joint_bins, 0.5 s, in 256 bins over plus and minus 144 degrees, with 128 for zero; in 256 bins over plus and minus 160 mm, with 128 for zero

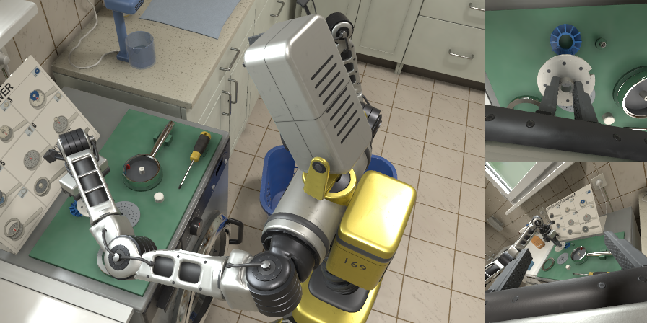R joints 6 42 54 132 -76 83 8, 348 -315 1194, 75 64 -15, 56 -75 -35, 110. L joints 71 12 -54 56 -124 104 27, 575 123 933, 0 1 -100, -12 -99 -1, 21. Torso joints 413. Base. Camera -57 604 1996, 26 -57 -78, -89 -46 3

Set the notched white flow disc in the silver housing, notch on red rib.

128 128 128 128 128 128 128 255 128 119 129 125 124 129 161 0 128 128 128 128
